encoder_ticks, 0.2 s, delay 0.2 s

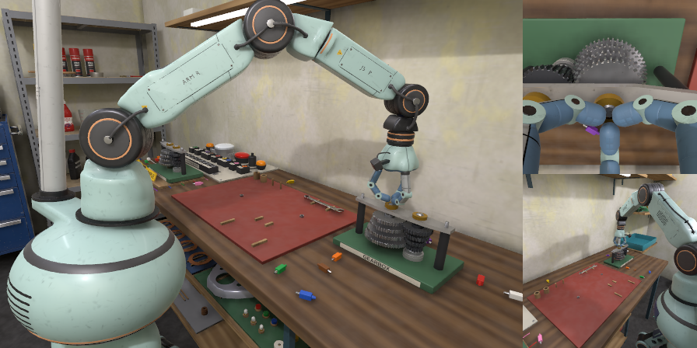R joints 46 44 70 6 60 -94, 420 -446 942, 0 -1 -100, 70 71 0, 8, tips 0 -13 132, 10 5 131, -10 6 131. Torso joints 276. Base. Camera -362 -630 1246, 76 58 -30, 61 -79 1
2570,2552,2848,2122,2727,978,8,0,-13,132,10,5,131,-10,6,131,276,0,0,2048

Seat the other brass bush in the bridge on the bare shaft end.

2569,2560,2851,2122,2715,977,12,0,-14,132,12,7,132,-12,7,132,276,0,0,2048
